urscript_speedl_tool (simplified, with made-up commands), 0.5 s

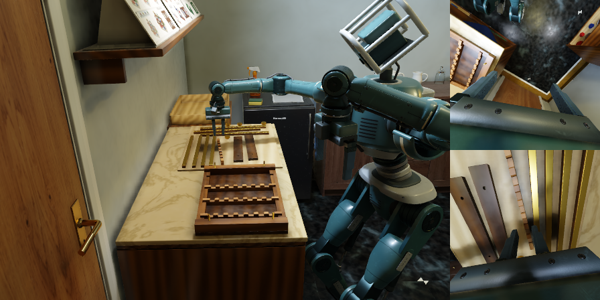R -56 609 1632, 0 100 0, -100 0 -8, 28. L 247 408 836, 1 100 0, 32 0 -95, 110. Base. Camera 708, -2 39 92, 100 4 0

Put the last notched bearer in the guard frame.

right: speedl(in_tool([0.052, 0.000, 0.070, -0.01, -0.01, 0.00]), a=5)
right: rq_move(204)
left: speedl(in_tool([0.000, 0.000, 0.000, 0.00, 0.00, 0.00]), a=5)
left: rq_move(0)
set_base([0.000, 0.000, 0.000])
